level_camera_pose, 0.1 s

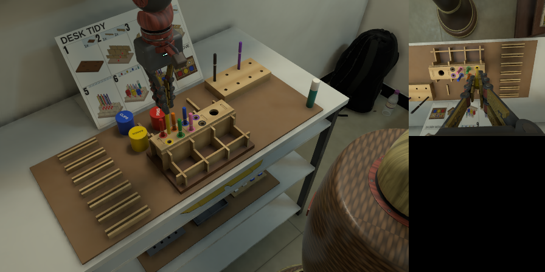R -99 574 638, 0 100 0, -79 0 -61, 7. Base. Camera 1604, -1 74 68, 100 1 0
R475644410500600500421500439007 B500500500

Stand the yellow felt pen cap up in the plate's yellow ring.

R475645410500600500421500439000
